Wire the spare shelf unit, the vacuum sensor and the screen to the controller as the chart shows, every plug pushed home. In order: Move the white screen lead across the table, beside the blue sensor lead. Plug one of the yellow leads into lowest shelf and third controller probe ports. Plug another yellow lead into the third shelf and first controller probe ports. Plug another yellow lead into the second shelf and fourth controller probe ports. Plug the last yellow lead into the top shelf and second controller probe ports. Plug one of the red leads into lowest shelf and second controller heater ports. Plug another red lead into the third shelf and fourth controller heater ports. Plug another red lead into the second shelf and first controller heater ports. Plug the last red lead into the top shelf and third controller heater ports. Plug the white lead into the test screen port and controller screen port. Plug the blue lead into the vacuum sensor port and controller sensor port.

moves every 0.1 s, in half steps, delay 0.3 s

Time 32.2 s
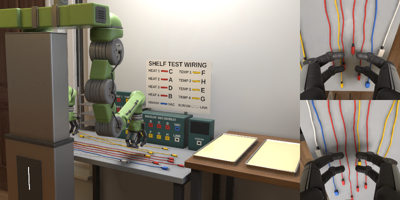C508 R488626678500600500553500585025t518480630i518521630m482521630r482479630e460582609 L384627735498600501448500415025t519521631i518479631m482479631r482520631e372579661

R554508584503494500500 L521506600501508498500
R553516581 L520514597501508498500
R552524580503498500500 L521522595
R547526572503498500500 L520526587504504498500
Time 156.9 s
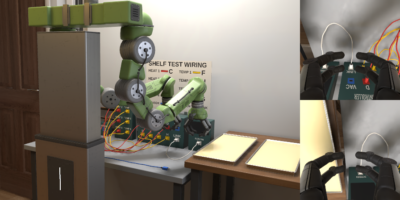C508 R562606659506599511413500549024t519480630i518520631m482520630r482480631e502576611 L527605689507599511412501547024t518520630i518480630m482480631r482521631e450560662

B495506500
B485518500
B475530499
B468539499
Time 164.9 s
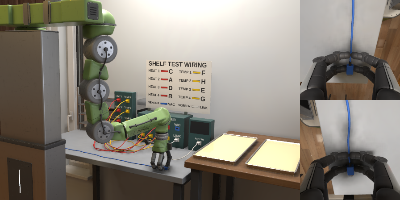C508 R516641632500600500549500587000t519491630i518506630m482515630r482486630e450585593 L343641730500600500452500412000t518509631i518494631m482486630r482515630e360581655

R498472503501494498500 L504468501502508501500
R498458513501478498500 L515452506502524501500
R497450525500460497500 L534448511502542501500
R502452543498448496500 L560456522502554504500
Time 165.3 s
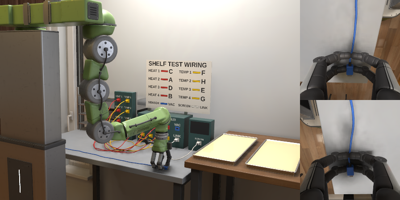C508 R515640632500600500548500588000t519492630i518505630m482514630r482486630e450585593 L343640730499600501451500413000t518508630i518495630m482486630r482514630e361581655

R508456562498446496500 L581468530502556504500
R516462582500446497500 L597476536503556502500
R522466591501446496500 L603480540503554502500
R524468595501446496500 L607484543504554501500
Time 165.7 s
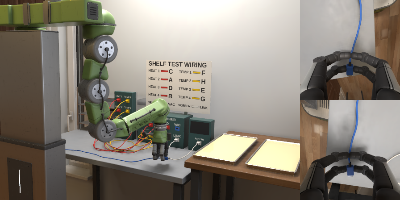C508 R516629641503600500516500599000t519492630i518505630m482514630r482486630e454584596 L354630734497600503424500435000t518508630i518495630m482486630r482514630e362579657

R522466594502448497500 L605486542503554500500
R523464596502448497500 L604490543503554500500
R524464595503446495500 L604494543506554499500
R526466596503446495500 L606500544506554499500
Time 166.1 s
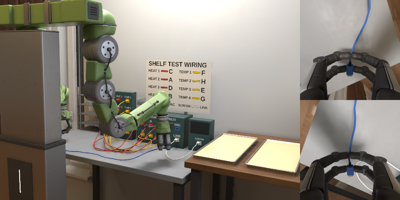C508 R520624658505600501482500598000t519492630i518505630m482514630r482486630e462582604 L373627742497600506407499464000t518508630i518495630m482486630r482514630e366577662

R527466597505448496500 L606504544506554499500
R529466595505448496500 L604508546505552496500
R528470593505448496500 L601510548505552496500
R527484584505456496500 L587514551505546496500
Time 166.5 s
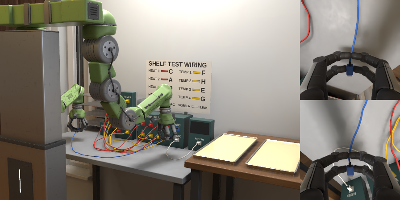C508 R525617678507600504447500585000t519492630i518505630m482514630r482486630e471577617 L395626752499600508400499502000t518508630i518495630m482486630r482514630e372574672

R525498573504464498500 L569518548504538498500
R520508555504474498500 L548518543504526498500
R516510540504482498500 L531514536504518498500
R510510521504490498500 L516508523502510497500
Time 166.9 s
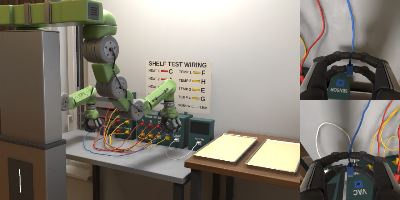C508 R531613699506599509420500560000t519492630i518505630m482514630r482486630e481567633 L416630763503599510408499539000t518508630i518495630m482486630r482514629e383567686

R504504508 L505504511
R500502500501498498500 L498500503501502498500
hold
L498498499
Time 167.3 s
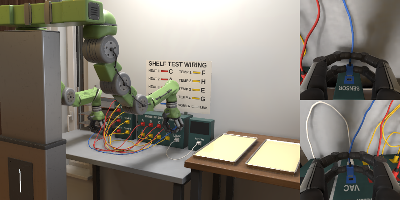C508 R534615705506599511415500552000t519492630i518505630m482514630r482486630e484564637 L421632769505599511412500547000t518508630i518495630m482486630r482514629e386563692

R500498497
hold
hold
hold
hold
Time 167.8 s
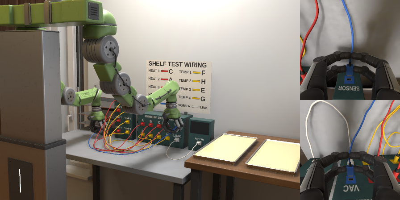C508 R534615705507599511414500552000t519492630i518505630m482514630r482486630e484564637 L421632769505599511412500548000t518508630i518495630m482486630r482514629e386563692

hold
R498498496
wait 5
R505500511 L505500511
R512502521i500485490m500485492r500515491 L511500520t500491494i500515491m500515492r500487493
R512500521 L512498521
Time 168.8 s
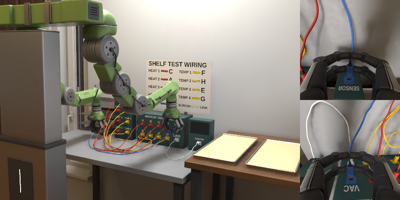C508 R534615705507599511415500552000t519492630i518505630m482514630r482486630e483564637 L421632769505599511412500548000t518508630i518495630m482486630r482514629e386563692

R508498513r500516491 L508496513
R506492509 L504492508i500515490r500486493
R504488508t500509494 L504488508503502500500t500490494
R508490510 L505490511r500486492
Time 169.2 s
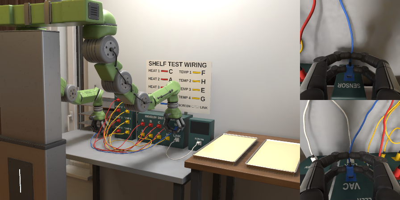C508 R536616709506599510415500552000t519492630i518505630m482514630r482486630e486561640 L423633773505599510412500548000t518508630i518495630m482486630r482514629e388559696

R510494514 L507494515
R510494517 L509494518
R510494517 L509494518
R509496516 L509492518501500498500
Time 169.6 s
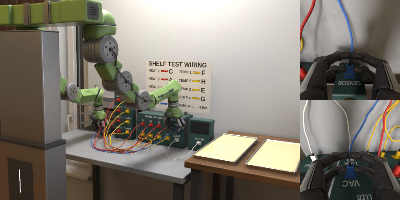C508 R537615710506599510415500552000t519492630i518505630m482514630r482486630e487559642 L424632774505599511412499548000t518508630i518495630m482486630r482514630e389557698

R506496512
hold
hold
R504496505 L503496507r500486492
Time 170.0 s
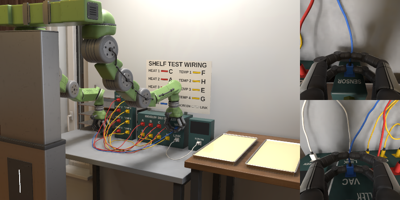C508 R537615711506599510415500552000t519492630i518505630m482514630r482486630e488557643 L424632775506599510412500548000t518508630i518495630m482486630r482514630e390555700

R500498500500500500500t499504496i500492493m500490494r500510494 L498496499t500496496i500508494m500510494r500491495
R498498496t499494499i500506498m500500498r500500498 L498498496t500506499i500494498m500500498r500500498
R496496492t500488500i500515500m500507500r500493500 L495494494t500512500i500484500m500493500r500507500
R490482479t500487502i500517501m500508501r500492501 L483480479t500513502i500482501m500492501r500508501
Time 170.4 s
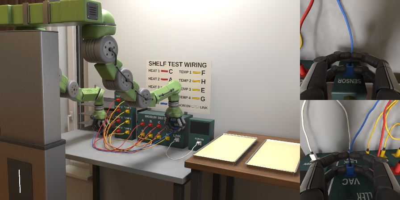C508 R537615711506599511415500552000t519492630i518505630m482514630r482486630e488557643 L424632775506599511412500548000t518508630i518495630m482486630r482514630e390555700

R481468457t500496502i500508502m500502501r500498501 L471462461t500504502i500491502m500498501r500501502
R472458439500492500500t500496501i500506501m500503501r500496501 L461442448501508498500t500503501i500494501m500497501r500503501
R467454428500482500500t500499500i500502500m500501500r500499500 L459422447505516496500t500501500i500499500m500499500r500501500
R464454419499466502500t500493500i500507500m500507500r500493500 L458406449508526496500t500507501i500493500m500493500r500507500
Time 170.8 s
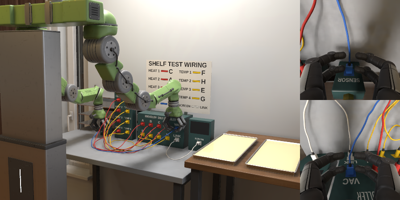C508 R536612708506599511415500552024t518480630i518520630m482520630r482480630e485562639 L422629772506599511412500548024t518520631i518480630m482480631r482520630e387561693

R460458411499454502500t500499500i500501500m500502500r500499500e489514473 L459398454509532494500t500501500i500499500m500499500r500501500e468504456
R455468403497454500500t500495500i500506500m500506500r500494500 L459394454509536491500t500505499i500495500m500494500r500506500
R451480402500460500500t500491502i500509502m500510502r500491502 L457396450509536491500t500501499i500499500m500499500r500501500
R452492408499468502500t500487507i500515510m500515510r500485510 L447408439509534491500t500507500i500493500m500493500r500507500
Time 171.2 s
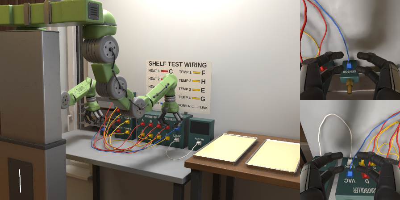C508 R529603692504599512406500533032t518476631i518524630m482524631r482476631e480568629 L413610762512598516421499562032t518524632i518476631m482476631r482523631e379567681

R458494420497478500500t500484514i500516515m500516515r500484515 L440422429506530492500t500509504i500489505m500489505r500511505
R472498446497488500500t500483513i500518512m500517512r500482512 L436454424502524494500t500512510i500488511m500488511r500512511
R487500474496494502500t500483508i500517507m500517507r500483507 L442482430501516496500t500515514i500484514m500484514r500516514
R496502492t500483502i500517502m500517502r500482502 L463500452500510497500t500515510i500483510m500483510r500517510
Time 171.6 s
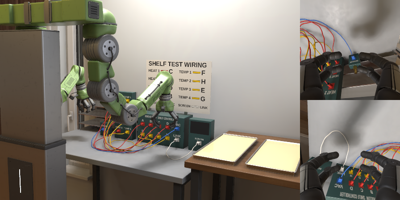C508 R520600674502599513401500511060t518463639i518539640m482539640r482461640e471572615 L404592750522596519438499578044t518530632i518470632m482470632r482530632e372566671

R500502497499498502500t500482500i500518500m500518500r500482500 L483502476t500516505i500481505m500481505r500519505
Rt500483500i500518500m500518500r500482500 L494502491t500520502i500482502m500482502r500519502
Rt500486500i500514500m500514500r500487500 Lt500521501i500482501m500482501r500519501
Rt500492500r500493500 Lt500516501i500484500m500484500r500516500
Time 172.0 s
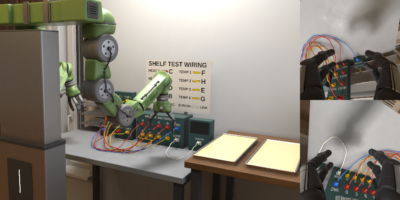C508 R518600670501599512400500508098t518443647i518557647m482557647r482442647e469572613 L396589740526595519444499583079t518547645i518452646m482452646r482548646e368567663

Rt500496500
Rt500499500 L498498496t500505500i500495500
Lr500501500
Rt500501500
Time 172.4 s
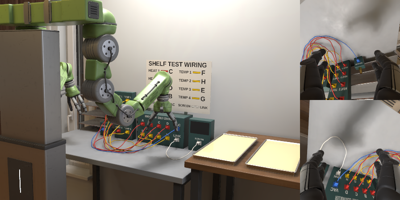C508 R518600670500599512400500508126t518426647i518574647m482574647r482426647e469572613 L395590740526595518444500583126t518571647i518428647m482428647r482573647e367567662

hold
hold
R498500499 L498500499
hold
hold
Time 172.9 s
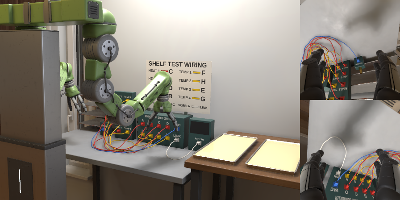C508 R518600670500599512400499508126t518426647i518574647m482574647r482426647e469572613 L395590739526595517444500583126t518574647i518426647m482427647r482574647e367567662

R501498498 L500498500
hold
hold
hold
hold
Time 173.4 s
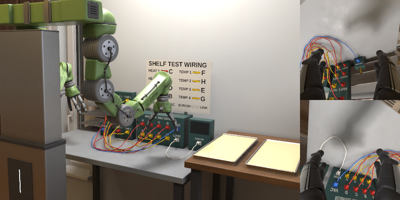C508 R518600670500599512400499508126t518426647i518574647m482574647r482426647e469572613 L395590740526595518444500583126t518574647i518426647m482427647r482574647e367567662

hold
hold
hold
hold
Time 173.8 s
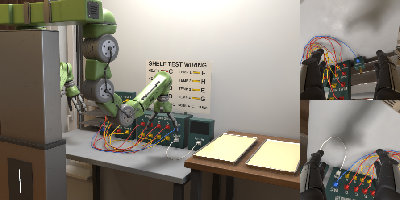C508 R518600670500599512400499508126t518426647i518574647m482574647r482426647e469572613 L395590740526595517444500583126t518574647i518426647m482427647r482574647e367567662

hold
hold
hold
hold
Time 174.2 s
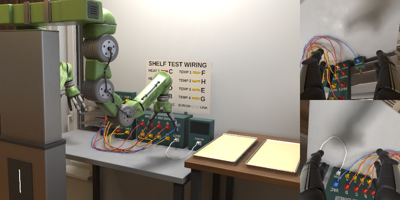C508 R518600670500599512400499508126t518426647i518574647m482574647r482426647e469572613 L395590740526595518444500583126t518574647i518426647m482427647r482574647e367567662

done
